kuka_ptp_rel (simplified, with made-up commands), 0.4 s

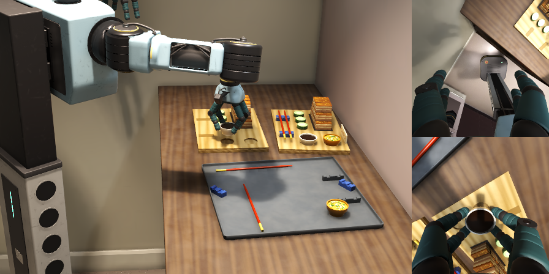R joints 89 57 -104 113 84 -77 -57, 428 -220 67, -1 0 -100, -41 91 0, 35, tips 19 -26 130, 19 26 131, -19 25 131, -19 -25 131. L joints 148 59 -117 122 -54 97 -32, 349 219 335, 0 0 -100, 0 -100 0, 112, tips 19 66 131, 19 -66 131, -19 -66 131, -19 66 131. Torso joints 733. Base. Camera -676 -1403 789, 59 69 -43, 76 -65 2

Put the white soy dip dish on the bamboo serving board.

R: PTP_REL {A1 -0.03, A2 -0.09, A3 0.05, A4 -0.08, A5 0.02, A6 -0.04, A7 0.01}
R: GRIP(20.7)
R: SET_thumb({thumb_x 0.1, thumb_y -3.4, thumb_z 1.6})
R: SET_index({index_x 0.0, index_y 3.7, index_z 1.9})
R: SET_middle({middle_x 0.0, middle_y 3.0, middle_z 1.8})
R: SET_ring({ring_x 0.0, ring_y -4.4, ring_z 1.8})
L: PTP_REL {A1 -0.04, A2 0.01, A3 -0.03, A4 -0.06, A5 -0.04, A6 0.00, A7 -0.07}
